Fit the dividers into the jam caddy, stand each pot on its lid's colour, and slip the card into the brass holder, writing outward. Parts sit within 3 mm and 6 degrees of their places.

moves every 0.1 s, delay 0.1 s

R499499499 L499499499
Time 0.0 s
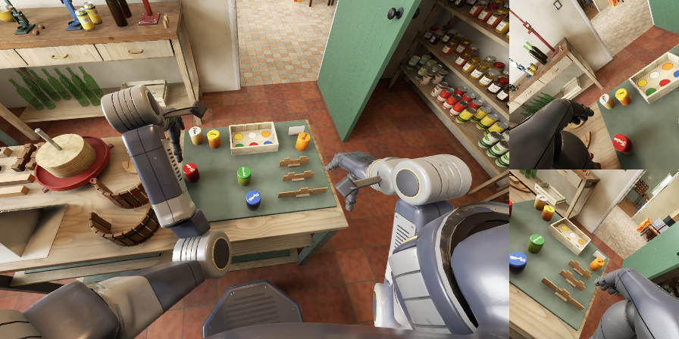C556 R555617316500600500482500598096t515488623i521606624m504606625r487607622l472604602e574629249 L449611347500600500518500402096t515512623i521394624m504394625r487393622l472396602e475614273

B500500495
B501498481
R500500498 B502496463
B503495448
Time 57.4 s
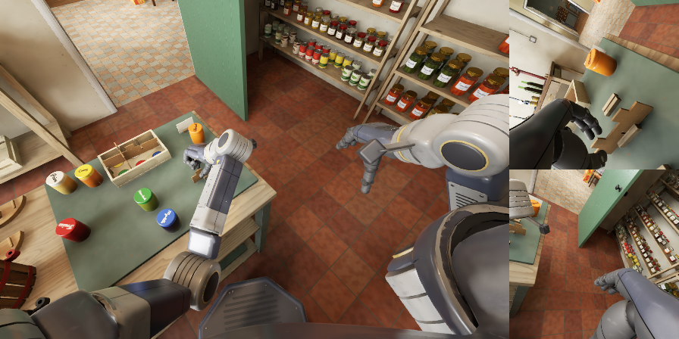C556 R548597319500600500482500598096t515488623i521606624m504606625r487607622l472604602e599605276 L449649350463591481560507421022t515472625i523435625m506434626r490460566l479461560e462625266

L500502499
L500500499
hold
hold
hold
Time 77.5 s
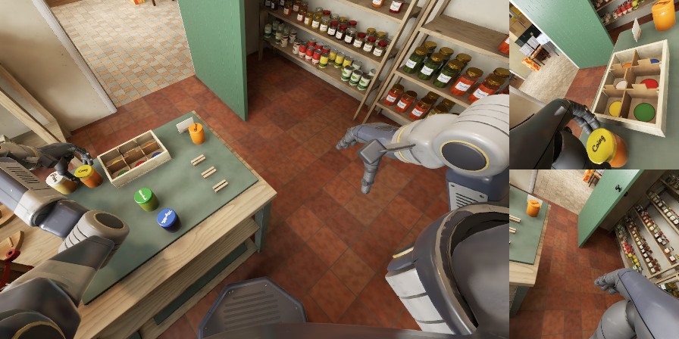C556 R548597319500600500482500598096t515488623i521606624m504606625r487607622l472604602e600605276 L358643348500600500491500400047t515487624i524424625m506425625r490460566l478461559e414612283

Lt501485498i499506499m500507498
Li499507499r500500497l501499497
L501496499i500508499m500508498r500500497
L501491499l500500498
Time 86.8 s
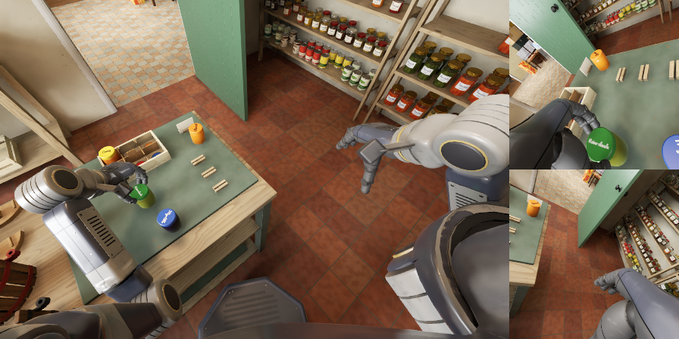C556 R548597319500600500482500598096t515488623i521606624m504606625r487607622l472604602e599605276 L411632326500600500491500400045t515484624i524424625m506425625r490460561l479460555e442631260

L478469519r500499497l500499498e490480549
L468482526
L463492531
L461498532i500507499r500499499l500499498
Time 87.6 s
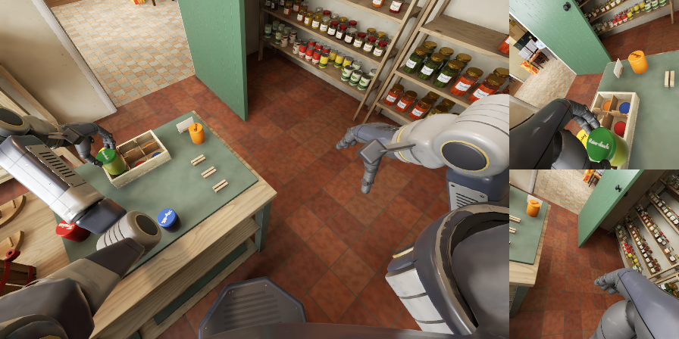C556 R549597319500600500482500598096t515488623i521606624m504606625r487607622l472604602e600605276 L386622348501600499491499400045t515485624i524424625m506425625r490458557l478458551e428615286

L490500508
hold
L500499500
hold
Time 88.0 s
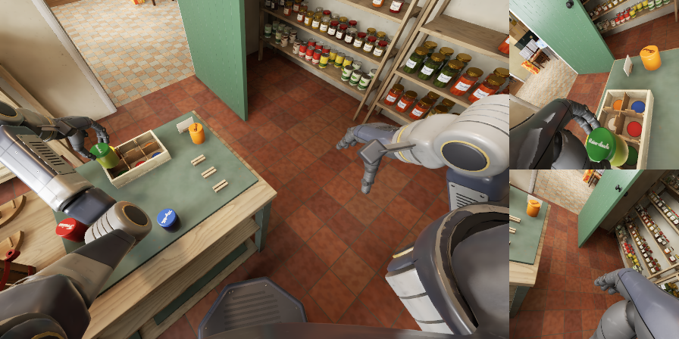C556 R549597319500600500482500598096t515488623i521606624m504606625r487607622l472604602e600605276 L380622353500600500491500400045t515485624i524424625m506425625r490458556l478458551e425612288

hold
hold
L501504498
L501511498
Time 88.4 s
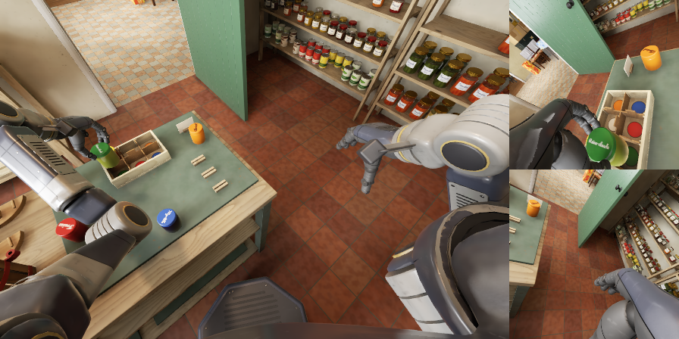C556 R548597319500600500482500598096t515488623i521606624m504606625r487607622l472604602e600605276 L381623353500600500491500400045t515485624i524424625m506425625r490458556l478458551e425612288

L500519498
L500526499
L500529499
L500527499
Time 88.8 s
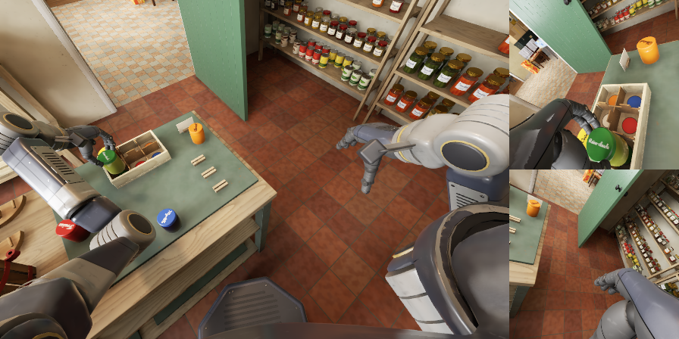C556 R548597319500600500482500598096t515488623i521606624m504606625r487607622l472604602e600605276 L381634353500600500491500400045t515485624i524424625m506425625r490458556l478458551e427616284

L500521498
L500514498
L500505499
hold
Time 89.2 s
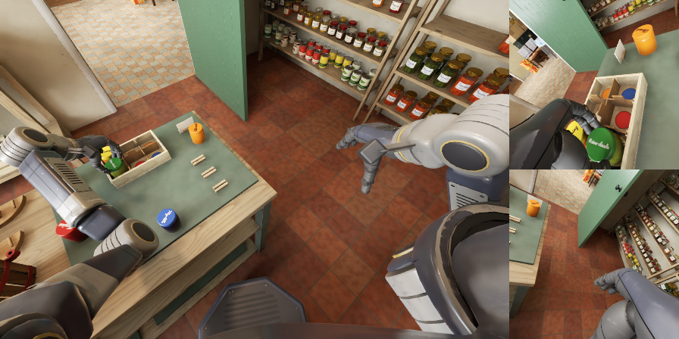C556 R549597319500600500482500598096t515488623i521606624m504606625r487607622l472604602e600605276 L381641353500600500491500400045t515485624i524424625m506425625r490458556l478458551e428619281

hold
L500500499t500493499i499504499m500504499
Lt500501500i500501500m500501500
Lt500501500i500498500m500498500
Lt500502500i500497500m500497500
Lt500503500i500496500m500496500
Lt500507500i500492500m500491500r500501502l500501501
Lt500507500i500491500m500490500r501503503l501503503
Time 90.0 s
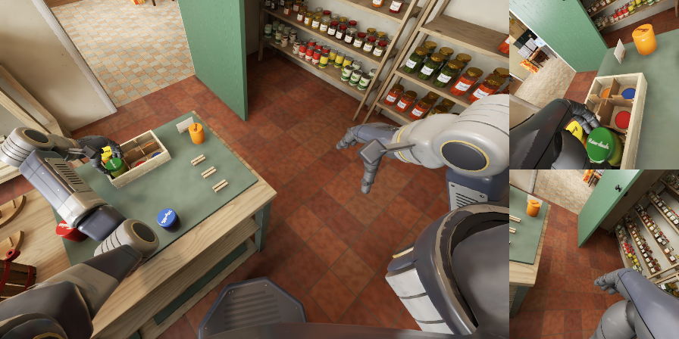C556 R548597319500600500482500598096t515488623i521606624m504606625r487607622l472604602e599605276 L381641353500600500491500400053t515488624i524420625m506421625r490458556l478458551e428619281

Lr500501506l500501504
Lm500497500r500501504l500501503
Lr500500503l501501506
Lr500500502
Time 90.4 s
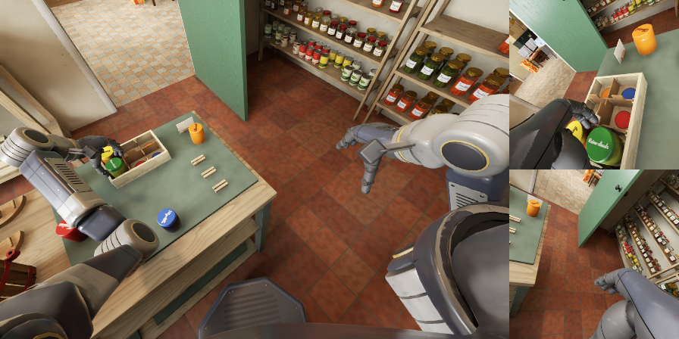C556 R548597319500600500482500598096t515488623i521606624m504606625r487607622l472604602e600605276 L381641353500600500491500400067t515494624i524412625m507412625r490460562l478460555e428619281

L500499499r500500502
L500497499r500500502
L500493499r500500502
L500488499r500500502
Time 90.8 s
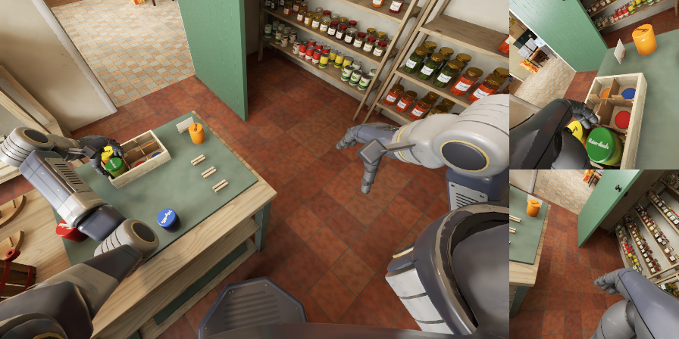C556 R548597319500600500482500598096t515488623i521606624m504606625r487607622l472604602e600605276 L381641353500600500491500400067t515495624i524412625m507412625r490460564l479461559e428619281

L500483499
L500482499e500493509
L501483500
L509485506
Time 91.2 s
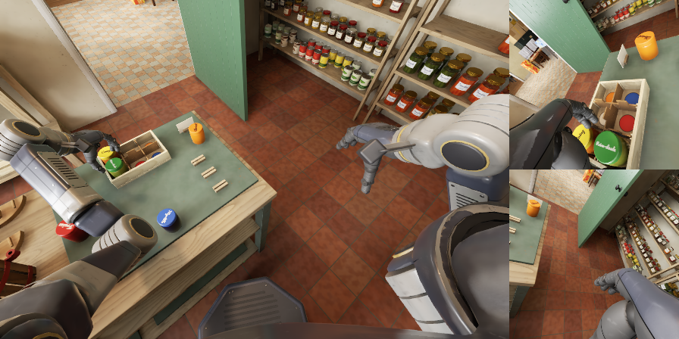C556 R548597319500600500482500598096t515488623i521606624m504606625r487607622l472604602e600605276 L381634353500600500491500400067t515495624i524412625m507412625r490460566l479461559e428617284

L520485513
L529488520
L536494526
L540498528
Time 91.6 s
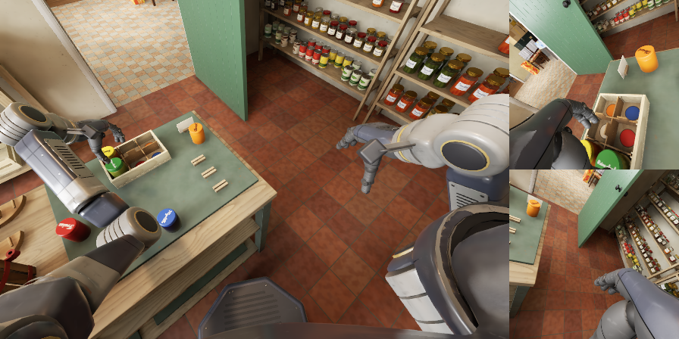C556 R549597319500600500482500598096t515488623i521606624m504606625r487607622l472604602e600605276 L390628360500600500491500400067t515495624i524412625m507412625r490460566l479461559e432614287

L540499528
L540500528
L540500528
L539499528
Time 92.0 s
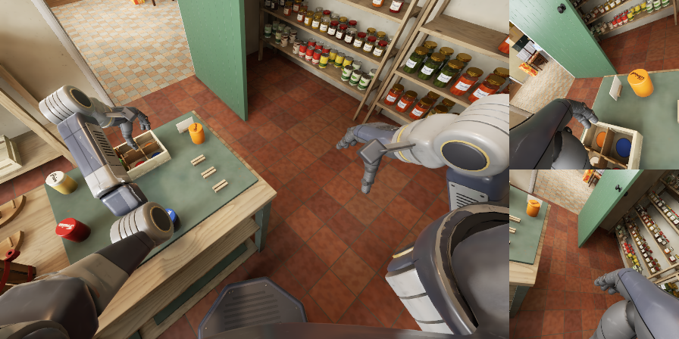C556 R548597319500600500482500598096t515488623i521606624m504606625r487607622l472604602e599605276 L406628372500600500491500400067t515495624i524412625m507412625r490460566l479461559e437613289

L539499528
L540499528
L540500528
L537503526e514485511
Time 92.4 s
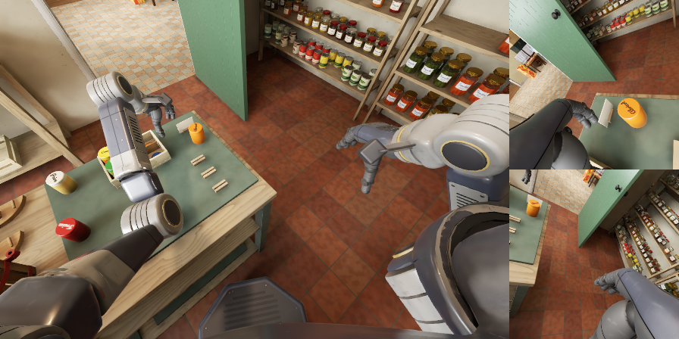C556 R548597319500600500482500598096t515488623i521606624m504606625r487607622l472604602e599605276 L426628386500600500491500400067t515495624i524412625m507412625r490460566l479461559e444607294

L532507523
L523510516
L512512508
L504510502
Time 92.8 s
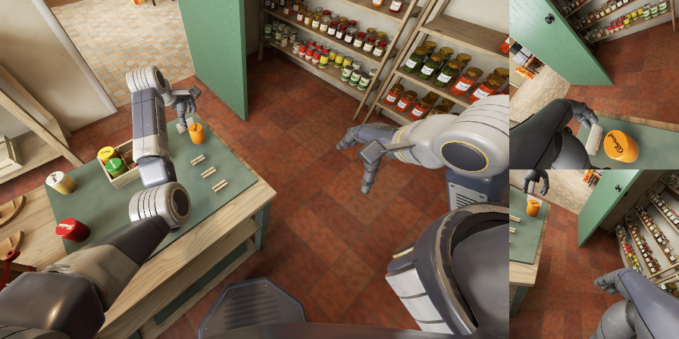C556 R548597319500600500482500598096t515488623i521606624m504606625r487607622l472604602e599605276 L438631395500600499491499400067t515495624i524412625m507412625r490460566l479461559e447603297

hold
hold
hold
hold
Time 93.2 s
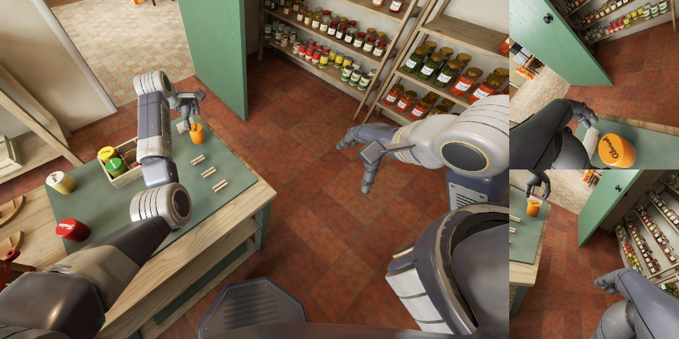C556 R548597319500600500482500598096t515488623i521606624m504606625r487607622l472604602e599605276 L439634396500600500491500400067t515495624i524412625m507412625r490460566l479461559e448604297

L500504499
L500509498
L500514498
L500516498
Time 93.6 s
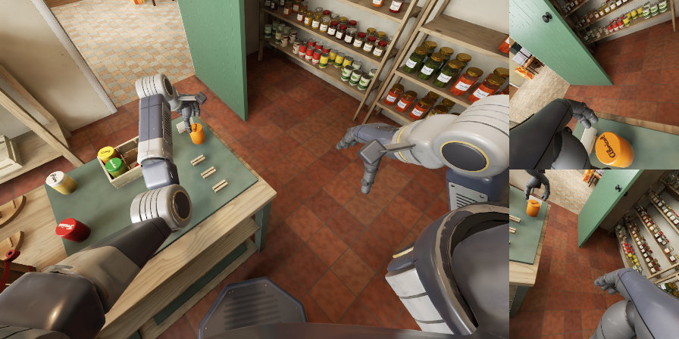C556 R548597319500600500482500598096t515488623i521606624m504606625r487607622l472604602e599605276 L440638395500600500491500400067t515495624i524412625m507412625r490460566l479461559e447605296

L500515498
L499511498
L499506499
hold
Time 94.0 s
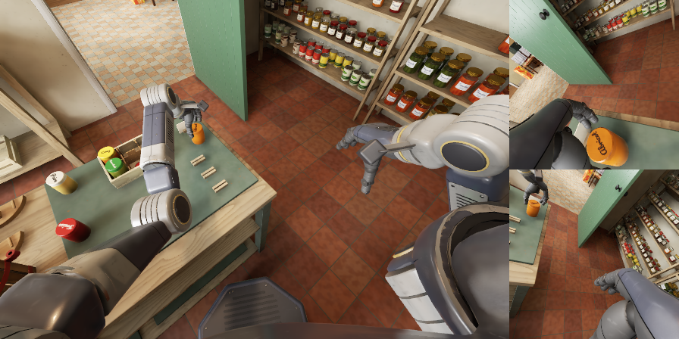C556 R548597319500600500482500598096t515488623i521606624m504606625r487607622l472604602e599605276 L440643395500600500491500400067t515495624i524412625m507412625r490460566l479461559e447607294

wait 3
Lt500496500i500505500m500504500
Lt500495500m500505500
Lt500495500i500505500m500505500
Lt500495500i500505500m500505500
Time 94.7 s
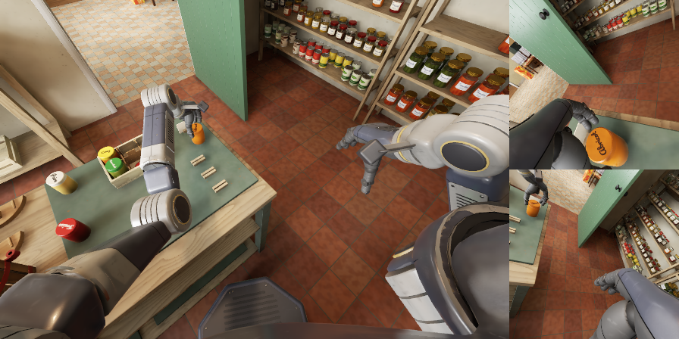C556 R548597319500600500482500598096t515488623i521606624m504606625r487607622l472604602e599605276 L440643395500600500491500400061t515492624i524416625m506415625r490460566l479461559e447607294

Lt500496500i500505500m500505500
Lt500496500i500505500m500505500
Lt500496500i500505500m500505500
Lt500496500i500505500m500505500
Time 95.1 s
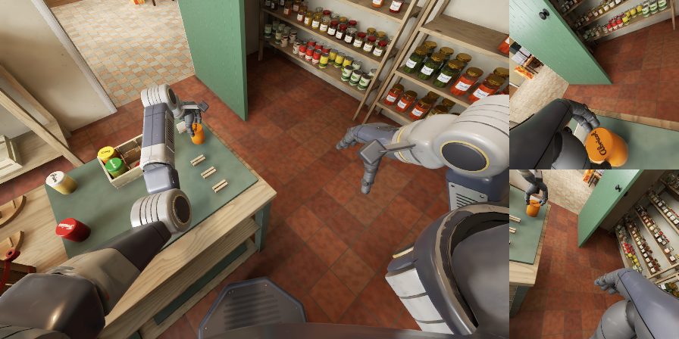C556 R548597319500600500482500598096t515488623i521606624m504606625r487607622l472604602e599605276 L440643395500600500491500400049t515487624i524422625m506422625r490460566l479461559e447607294

Lt500501500i499500500m500505500
Lt500499500i499501500m500501500
Lt501493499i499503499m500502499r500500499
Lt501487498i500506499m500504498r500500497l500500498
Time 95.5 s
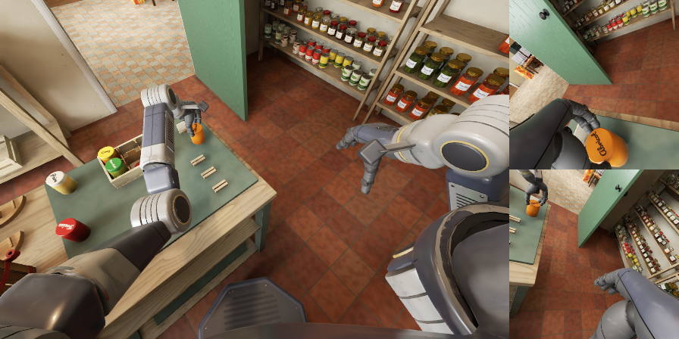C556 R548597319500600500482500598096t515488623i521606624m504606625r487607622l472604602e599605276 L440643395500600500491500400048t515487625i524423625m506425626r490460566l479461559e447607294

L500498498t501485498i500506499m500506498l501500497
L500491499r500500497
L499482499i499508499r500500497l501499497
L498469499
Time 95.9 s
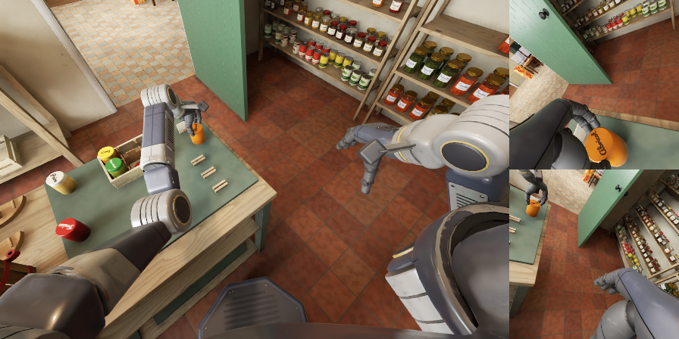C556 R548597319500600500482500598096t515488623i521606624m504606625r487607622l472604602e599605276 L440642395500600500491500400045t515485624i524424625m507425625r490460563l479461557e447606295

L495460498r500500497l500500498
L484458495i499507499r500499497l500500498
L471463492
L458477490
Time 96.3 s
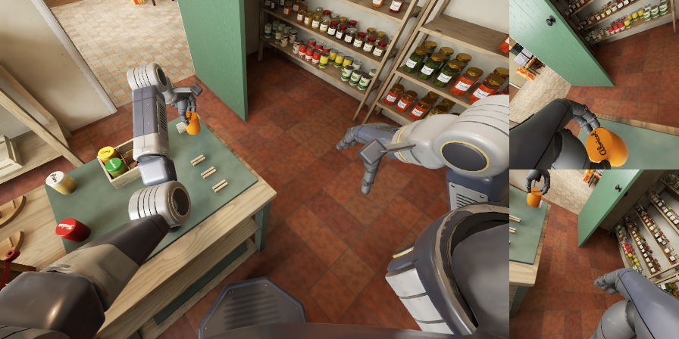C556 R549597319500600500482500598096t515488623i521606624m504606625r487607622l472604602e599605276 L435625394500600500491500400045t515485624i524424625m507425625r490460559l479461554e445601298

L449491488r500499498l500499498
L445499487
L446501487e479497501
L450501487r499499499l500499499
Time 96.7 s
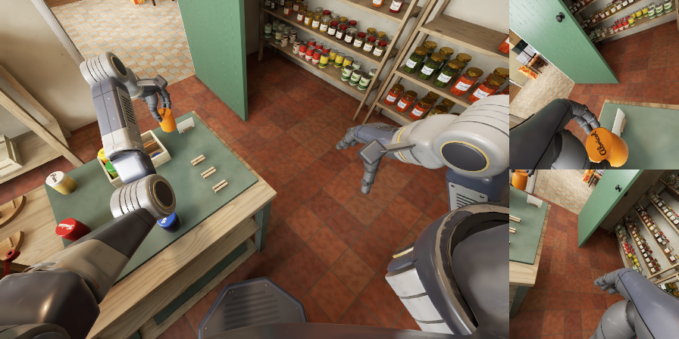C556 R548597319500600500482500598096t515488623i521606624m504606625r487607622l472604602e599605276 L413622389500600500491500400045t515485624i524424625m507425625r490459557l479460552e436600299

L456501488
L467500491
L479500494
L490500497
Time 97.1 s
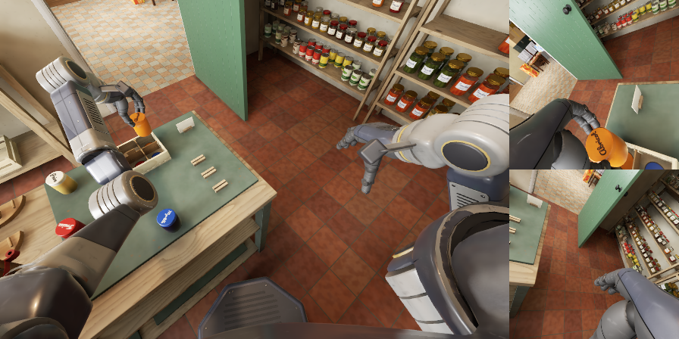C556 R548597319500600500482500598096t515488623i521606624m504606625r487607622l472604602e600605276 L397622386500600500491500400045t515485624i524424625m507425625r490458556l478459551e429599299

hold
L500498499
hold
hold
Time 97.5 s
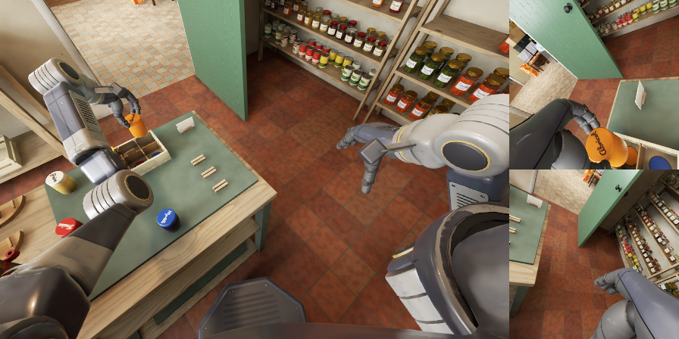C556 R549597319500600500482500598096t515488623i521606624m504606625r487607622l472604602e600605276 L395622385500600500491500400045t515485624i524424625m507425625r490458556l478459551e428598299

hold
L501504499
L501511499
L501520499
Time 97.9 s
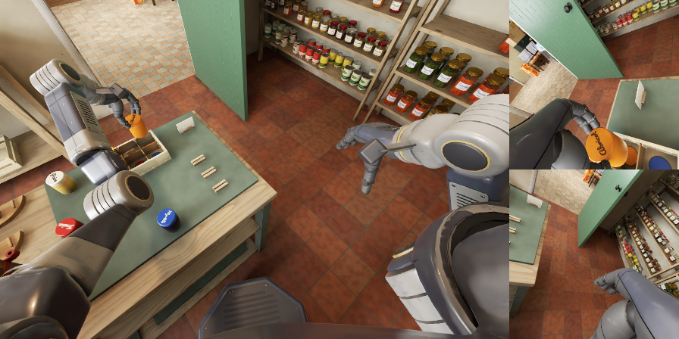C556 R549597319500600500482500598096t515488623i521606624m504606625r487607622l472604602e600605276 L395625385500600500491500400045t515485624i524424625m507425625r490458556l478459551e428599299

L500526499
L500529498
L500527498
L500521498
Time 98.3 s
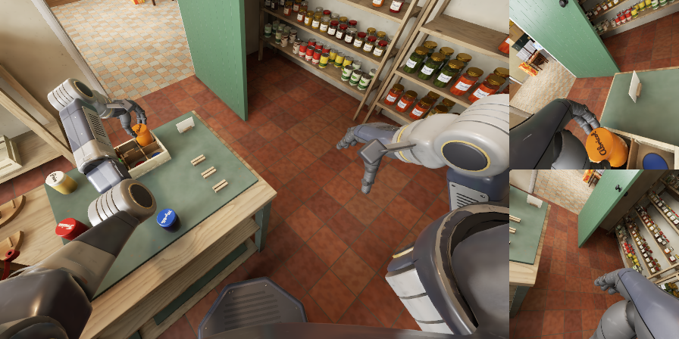C556 R548597319500600500482500598096t515488623i521606624m504606625r487607622l472604602e600605276 L395637385500600500491500400045t515485624i524424625m507425625r490458556l478459551e429604296

L500513499
L500505499
hold
hold
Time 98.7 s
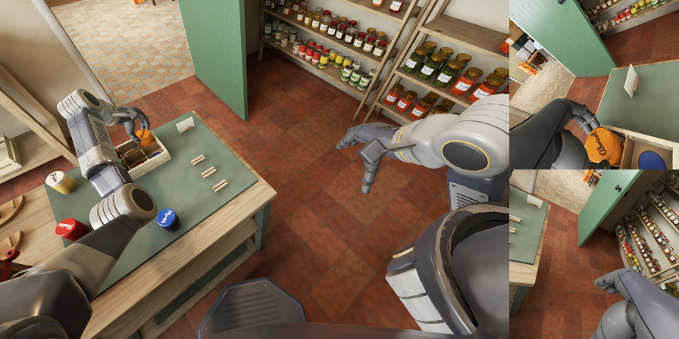C556 R549597319500600500482500598096t515488623i521606624m504606625r487607622l472604602e600605276 L395641385500600500491500400045t515485624i524424625m507425625r490458556l478459551e429605295

hold
L500500499t501493500i500504500m500503500
Lt500499500i500500501m500501500
Lt500501500i500498500m500498500
Lt500503500i500497500m500497500
Lt500504500i500496500m500496500
Lt500507500i500492500m500491500r500501502l500501501
Lt500506500i500492500m500490500r501503503l501503503
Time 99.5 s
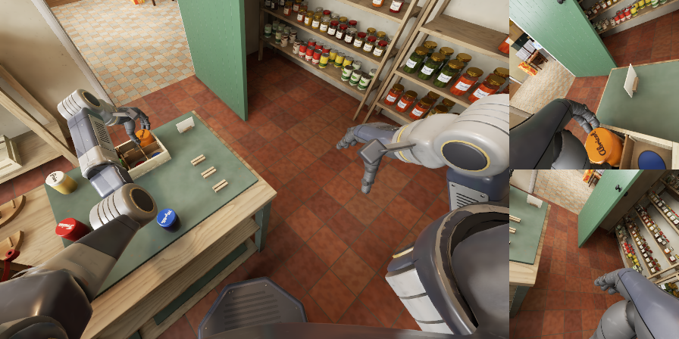C556 R548597319500600500482500598096t515488623i521606624m504606625r487607622l472604602e600605276 L395641385500600500491500400056t515490624i524418626m507420625r490458556l478459551e429605295

Lr500501506l501502505
Lr500500504
Lr500501503
Lr500500502l500500502
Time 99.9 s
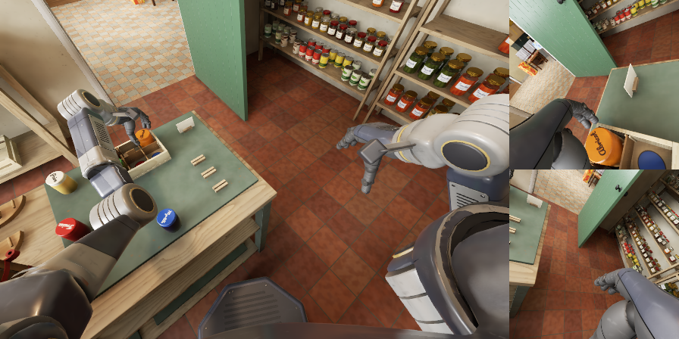C556 R548597319500600500482500598096t515488623i521606624m504606625r487607622l472604602e600605276 L395641385500600500491500400067t515494624i524413626m507412625r490460563l479461556e429605295

Lr500500502
L500497499r500500502l500500502
L500493499r500500502
L500488499r500500502l501500502
L500483499
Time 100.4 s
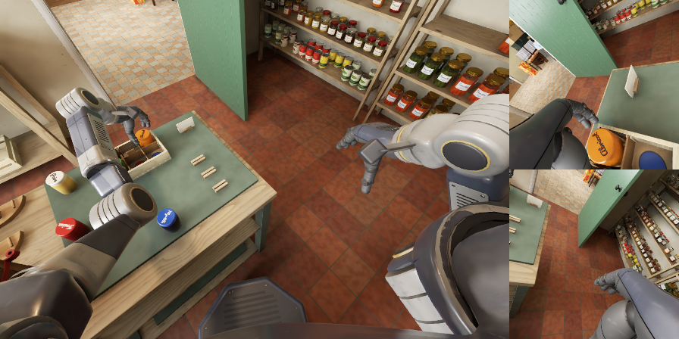C556 R548597319500600500482500598096t515488623i521606624m504606625r487607622l472604602e600605276 L395638385500600500491500400067t515494624i524413626m507412625r490460565l479461559e429604296

L499480498
L497481497
L489483490
L476485480
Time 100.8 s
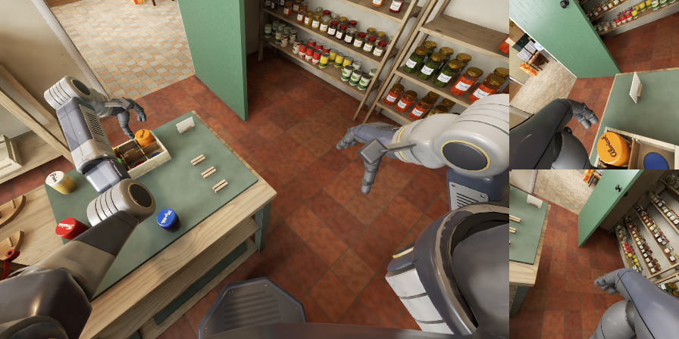C556 R548597319500600500482500598096t515488623i521606624m504606625r487607622l472604602e600605276 L394631385500600500491500400067t515494624i524413626m507412625r490460566l479461559e428603297

L466489472
L460495467
L457499464e483501493
L457500464
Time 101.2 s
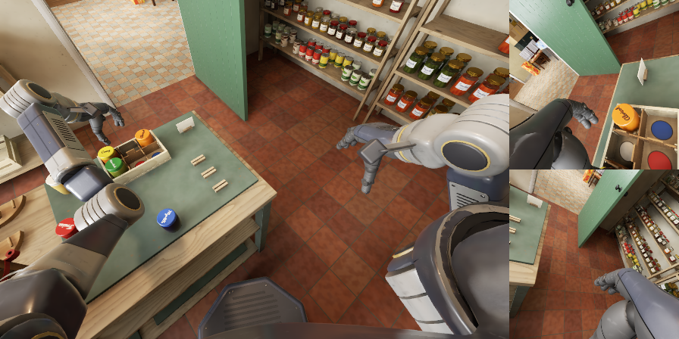C556 R548597319500600500482500598096t515488623i521606624m504606625r487607622l472604602e600605276 L378628372500600500491500400067t515494624i524413626m507412625r490460566l479461559e422604294

L457499465
L457499465
L457499464
L457499464
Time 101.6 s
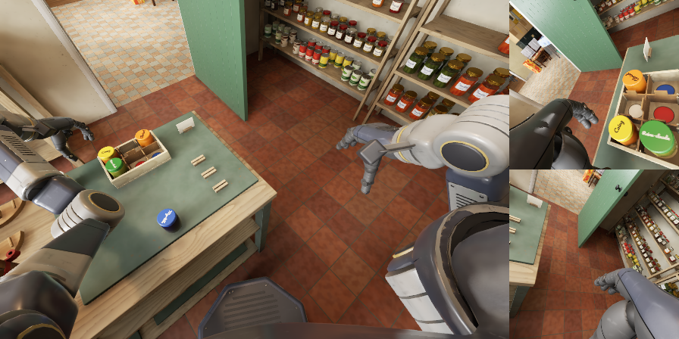C556 R548597319500600500482500598096t515488623i521606624m504606625r487607622l472604602e599606276 L359628357500600500491500400067t515494624i524413626m507412625r490460566l479461559e413604291

L459502466
L463506469
L472510476
L485513486
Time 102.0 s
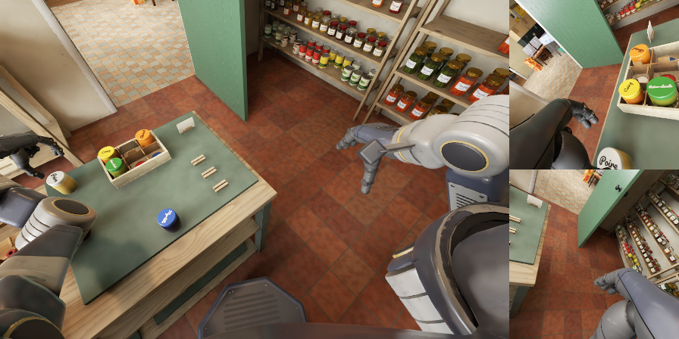C556 R549597319500600500482500598096t515488623i521606624m504606625r487607622l472604602e600606276 L342630343500600500491500400067t515494624i524413626m507412625r490460566l479461559e402601286

L495511494
L499505498
hold
hold
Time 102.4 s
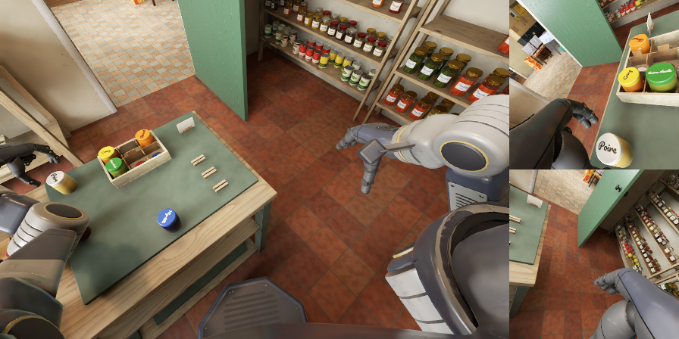C556 R549597319500600500482500598096t515488623i521606624m504606625r487607622l472604602e600606276 L339634341500600500491500400067t515494624i524413626m507412625r490460566l479461559e400601284

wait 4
L501499500
hold
L501499499
hold
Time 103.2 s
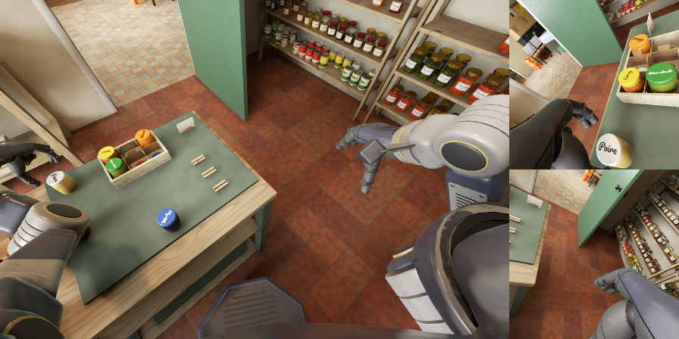C556 R549597319500600500482500598096t515488623i521606624m504606625r487607622l472604602e600606276 L339634341500600500491500400067t515494624i524413626m507412625r490460566l479461559e400601284

L500502499
L499506499
L499511499
L499516500
L499517500
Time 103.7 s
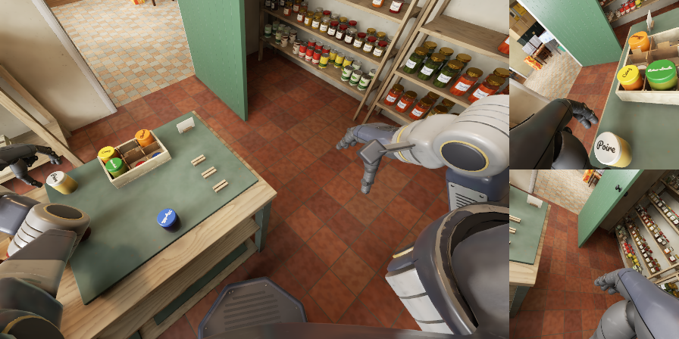C556 R549597319500600500482500598096t515488623i521606624m504606625r487607622l472604602e600606276 L339637341500600500491500400067t515494624i524413626m507412625r490460566l479461559e400602283

L500513499
L501508499
hold
hold
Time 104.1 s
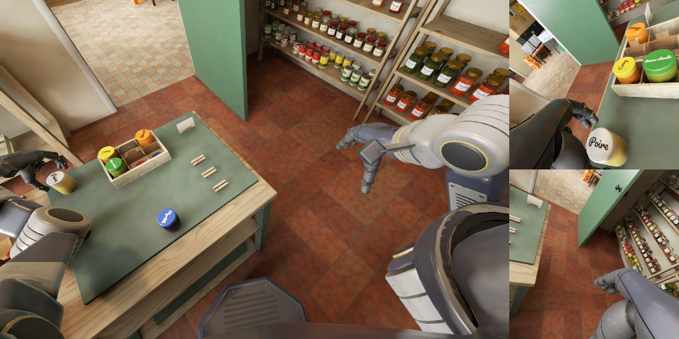C556 R549597319500600500482500598096t515488623i521606624m504606625r487607622l472604602e600606276 L339643341500600500491500400067t515494624i524413626m507412625r490460566l479461559e400603282

L500499499
hold
Lt500495500i500504500m500505500
hold
Lt500495500i500504500m500505500
Lt500495500i500504500m500505500
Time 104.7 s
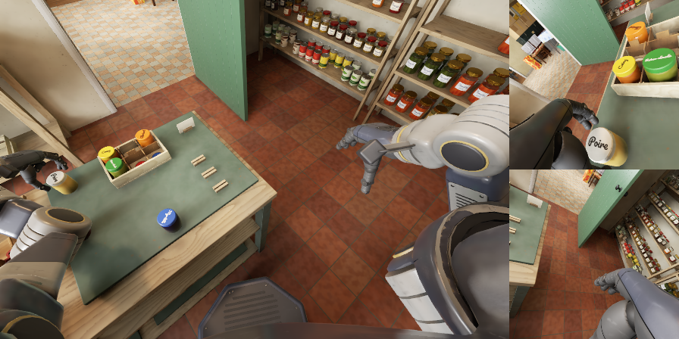C556 R549597319500600500482500598096t515488623i521606624m504606625r487607622l472604602e600606276 L339643341500600500491500400060t515491624i524416626m507416625r490460566l479461559e400603282

Li500505500m500505500
Lt500496500i500505500m500505500
Lt500496500i500505500m500505500
Lt500496500i500505500m500505500
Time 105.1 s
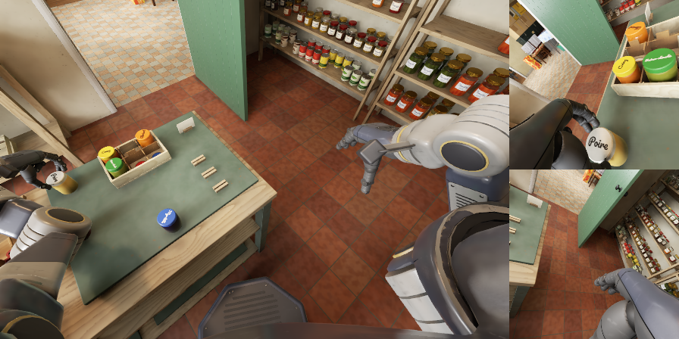C556 R549597319500600500482500598096t515488623i521606624m504606625r487607622l472604602e600606276 L339643341500600500491500400050t515486624i524421626m507422625r490460566l479461559e400603282

Lt500501500i500501500m500502500
Lt500496499i499502499m500502499
Lt501490499i499504499m500504499r500500498l500500498
Lt501486498i499506499m500505498r500500497
L501495499l501500497
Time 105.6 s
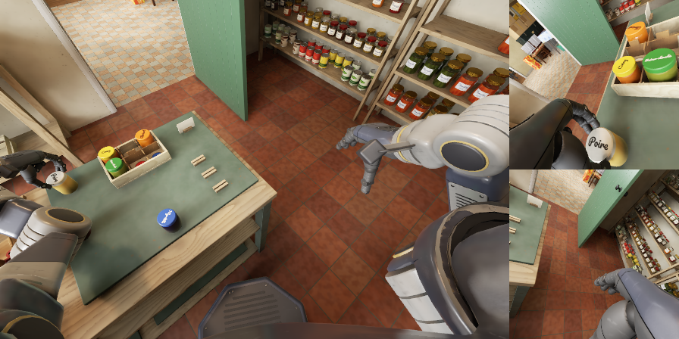C556 R549597319500600500482500598096t515488623i521606624m504606625r487607622l472604602e600606276 L339643341500600500491500400046t515484624i524423625m507424625r490460564l479461558e400603282

L501488499t501487498i500508499m500507498r500500497l501499497
L501477500r500500497
L501465500r500500497l500500498
L507459504r500500497l500500498e501488511
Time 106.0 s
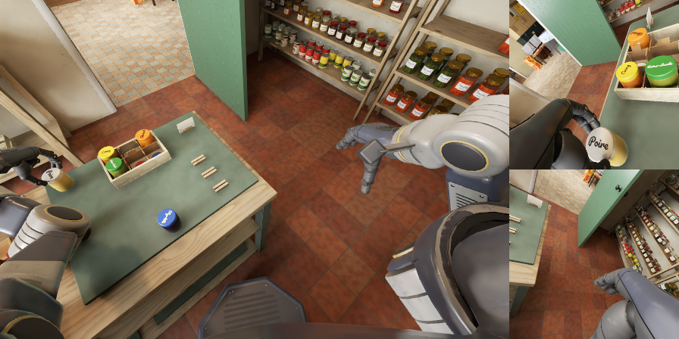C556 R549597319500600500482500598096t515488623i521606624m504606625r487607622l472604602e600605276 L339637341500600500491500400045t515484624i524424625m507424625r490460561l479460555e400602283

L517459511e507489515
L527468520t500487498m499506499r500499497l500499498
L536482527
L541494531
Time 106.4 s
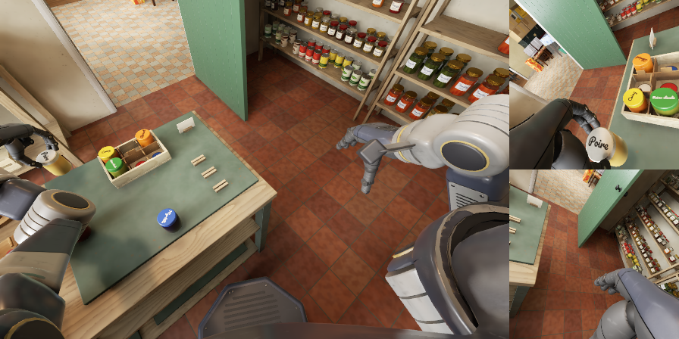C556 R549597319500600500482500598096t515488623i521606624m504606625r487607622l472604602e600605276 L350621350500600500491500400045t515484624i524424625m506424625r490459558l479460552e405599290

L542499531i499507499r499499499l500499499
L542501531
L542501531
L541501530r500498499l500499499
